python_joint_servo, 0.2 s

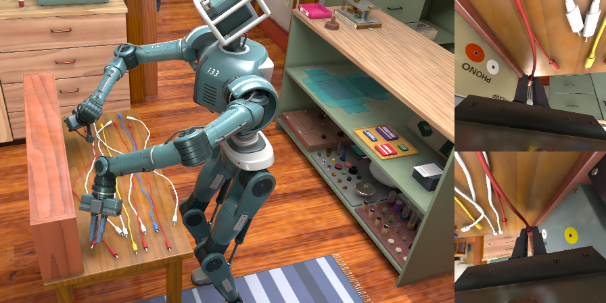R joints 77 26 -98 82 43 -101 125, 562 -251 933, 29 -65 -71, 92 40 1, 11. L joints 98 40 -125 87 -118 73 -63, 564 351 931, 30 49 -82, -85 52 0, 11. Torso joints 451. Base. Camera 618 1392 1979, -32 -75 -58, -94 35 7
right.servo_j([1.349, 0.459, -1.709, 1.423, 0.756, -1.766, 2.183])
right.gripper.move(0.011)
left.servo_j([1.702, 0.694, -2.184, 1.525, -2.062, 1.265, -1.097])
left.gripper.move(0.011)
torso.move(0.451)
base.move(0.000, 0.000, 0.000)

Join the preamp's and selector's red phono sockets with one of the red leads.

right.servo_j([1.385, 0.413, -1.723, 1.525, 0.738, -1.771, 2.139])
right.gripper.move(0.000)
left.servo_j([1.729, 0.779, -2.152, 1.651, -2.149, 1.216, -1.247])
left.gripper.move(0.000)
torso.move(0.450)
